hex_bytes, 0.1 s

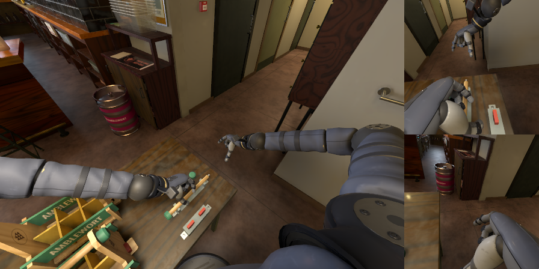R 109 617 488, -45 89 -8, -22 -3 97, 72, tips 15 -12 123, 16 105 123, 6 43 74, -10 41 66, -21 39 59. L -47 588 239, 38 89 -23, -43 -4 -90, 23, tips 15 -19 124, 16 -72 125, 7 -44 73, -10 -40 65, -21 -39 59. Base. Camera 723, 0 72 70, 100 0 0

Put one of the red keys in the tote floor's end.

8008008008008008004088008008008008008008008008008008008008008008008167F989B7BF88988EB28800800800800800800800800800800800800800800800800800800
